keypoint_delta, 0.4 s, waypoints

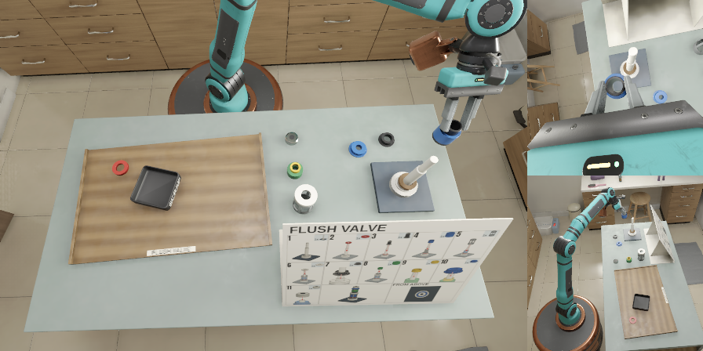R 408 580 345, 3 84 -55, -100 -1 -7, 32. Base. Camera 1688, -3 93 37, 100 3 0

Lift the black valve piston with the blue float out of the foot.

R534627558490502502511502503 B500500500
